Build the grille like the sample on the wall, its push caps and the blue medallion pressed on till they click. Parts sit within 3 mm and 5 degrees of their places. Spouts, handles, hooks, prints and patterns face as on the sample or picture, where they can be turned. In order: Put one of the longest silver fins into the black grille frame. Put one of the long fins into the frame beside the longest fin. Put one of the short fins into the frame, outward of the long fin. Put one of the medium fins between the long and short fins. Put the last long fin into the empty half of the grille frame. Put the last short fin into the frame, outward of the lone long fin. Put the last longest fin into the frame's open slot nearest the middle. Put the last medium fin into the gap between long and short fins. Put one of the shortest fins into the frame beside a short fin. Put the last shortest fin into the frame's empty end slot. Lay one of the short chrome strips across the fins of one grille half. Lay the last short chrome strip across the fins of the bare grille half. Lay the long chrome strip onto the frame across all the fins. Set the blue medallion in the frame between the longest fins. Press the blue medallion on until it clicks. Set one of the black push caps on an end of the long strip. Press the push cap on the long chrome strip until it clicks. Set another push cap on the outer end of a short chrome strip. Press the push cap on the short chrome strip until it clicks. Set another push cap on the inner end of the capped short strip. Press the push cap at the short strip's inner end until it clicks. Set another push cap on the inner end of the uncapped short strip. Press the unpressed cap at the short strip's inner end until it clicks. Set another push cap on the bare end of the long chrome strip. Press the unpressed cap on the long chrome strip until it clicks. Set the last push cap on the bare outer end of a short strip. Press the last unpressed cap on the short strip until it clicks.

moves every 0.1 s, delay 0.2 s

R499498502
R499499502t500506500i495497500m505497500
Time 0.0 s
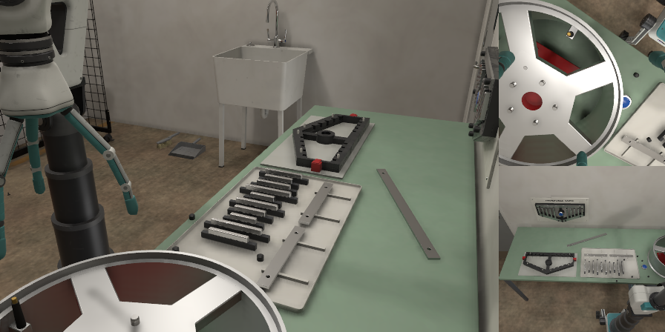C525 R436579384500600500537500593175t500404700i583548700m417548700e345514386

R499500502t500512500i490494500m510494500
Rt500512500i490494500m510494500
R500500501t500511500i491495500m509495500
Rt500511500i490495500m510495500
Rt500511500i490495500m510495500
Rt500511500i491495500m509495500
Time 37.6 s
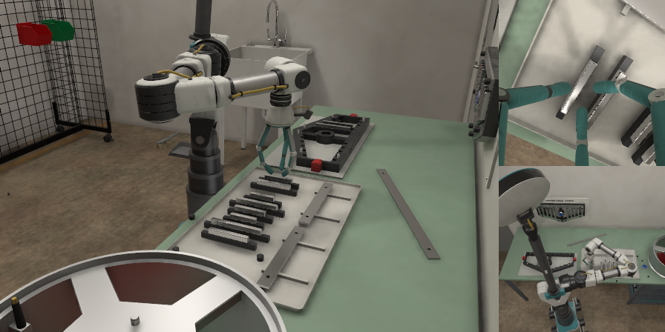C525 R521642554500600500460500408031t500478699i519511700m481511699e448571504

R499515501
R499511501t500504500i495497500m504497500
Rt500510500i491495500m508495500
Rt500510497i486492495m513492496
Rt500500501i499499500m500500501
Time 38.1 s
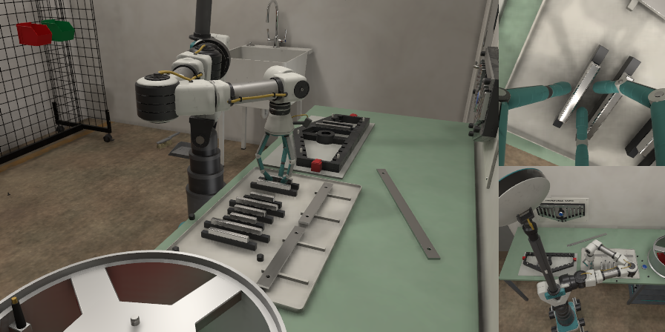C525 R521648554500600500460500408027t500480699i517510700m483510699e447571504

Rt500501500i499499500m500499500
Rt500520493i481487492m520487491
Rt500538482i456474473m544474473
Rt500546475i449468462m551469463
R499493501t500542478i459470470m540471471
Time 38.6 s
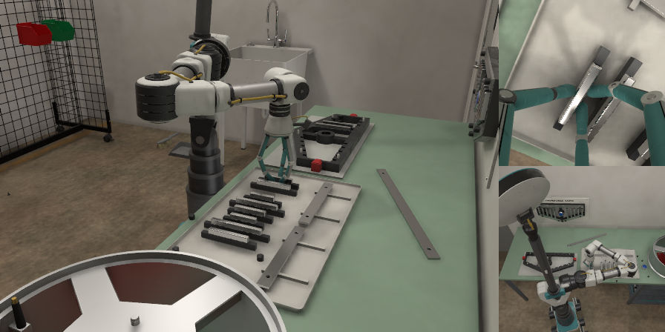C525 R521648554500600500460500408007t500486698i505506697m495506697e447571505

R499485501t500538481i459471470m541472471
R502470505t500537482i460472471m540472472
R506453512i461472472
R516448526t500536483m539473473
R527455545i462472473
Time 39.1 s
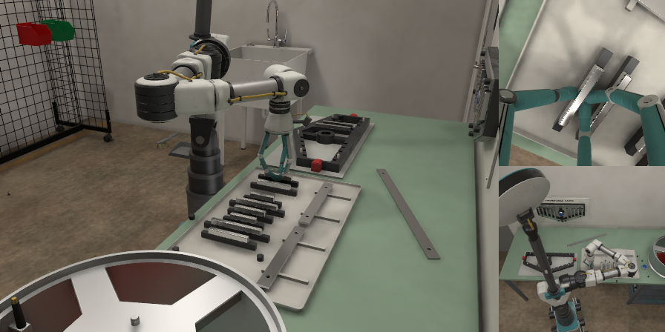C525 R521644554500600500460500408005t500489697i503507696m496507696e449571504

R537469562e595500498
R541482575t500535484i462473474m538473474e610499507
R543490580e614496518
R543495582e611497528
R544498582i463473474m538474475e606497539
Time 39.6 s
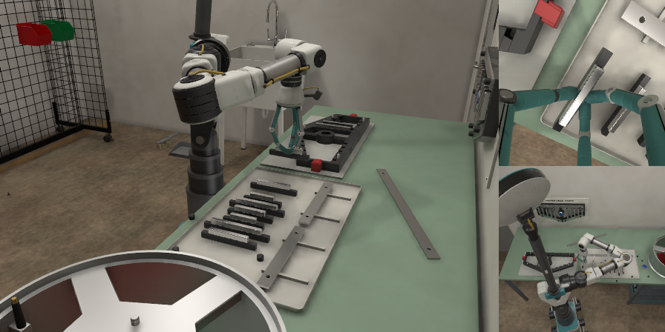C525 R531630570500600500460500408005t500489697i503507696m496507696e475572504

R544499582t500534484e598496547
R544499582501500499500i463473475m537474475
R544499582
R544499581
R544499581t500535484i463473474m538474475
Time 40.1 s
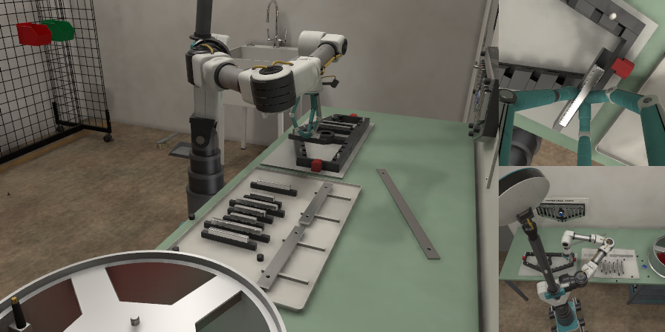C525 R550629604500600500460500408005t500488697i503507696m496507696e524569525

R545499581
R545499581e551494571
R545499581e545495574
R545499581t500534484i463473475m537474475e539495576
R544499581e533497577
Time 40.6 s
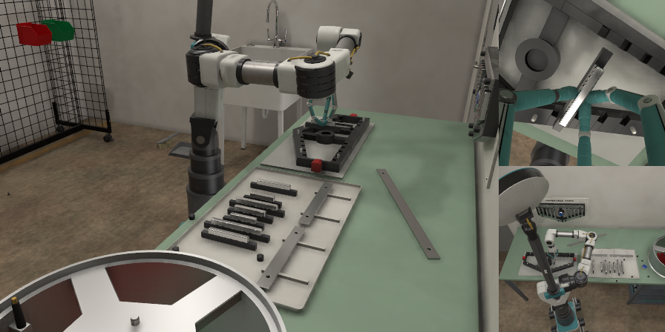C525 R567630635499600500460500408005t500489697i503507696m496507696e548568553

R544499580
R544499580
R544501579i463473474m538474475
R541506573t500535484
R536514564
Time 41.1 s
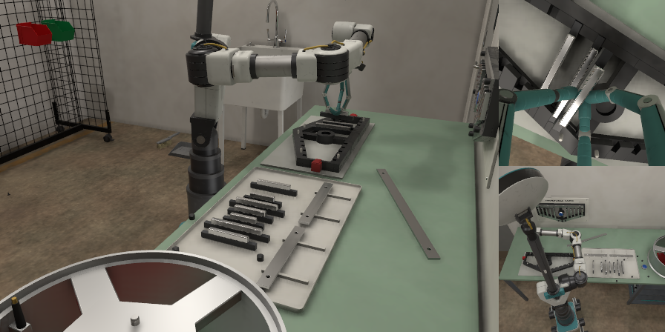C525 R585630666499600500460500408005t500488697i503507696m496507696e559566585

R526519547
R515522529
R507518513t500534484i463473475m537474475
R502512505501500499500
hold
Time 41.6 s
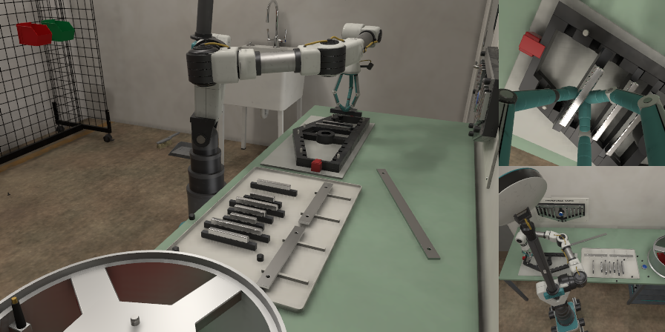C525 R596635686499600500460500408005t500489697i503507696m496507696e560568604

hold
Ri463473474m538474475
R499499500t500535484
hold
R499500501500499499500
R500503502499497499500
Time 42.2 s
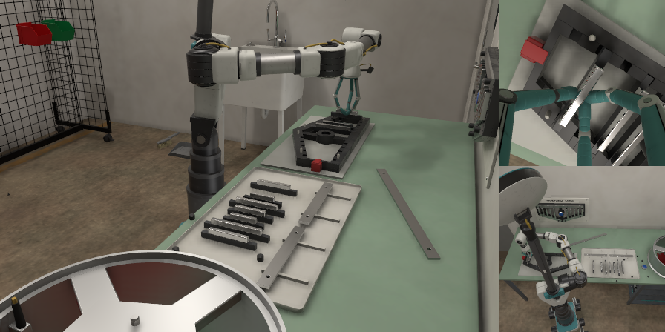C525 R596638687500600501460501408005t500489697i503507696m496507696e560570605

R500505502498496499500t500534484i463473475m537474475
R500506502
R499506502
R499507501
R499508501i463473474m538474475
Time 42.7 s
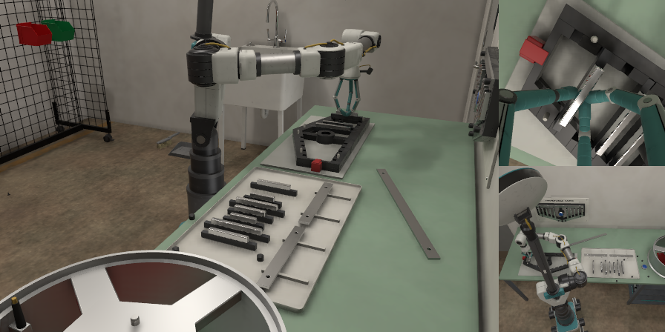C525 R597640687501600499463500407005t500488697i503507696m496507696e560570606

R499510501t500535484
R499510501
R499509501
R499507501t500518493i480486489m520486489
Rt500499500i500500501m500500501
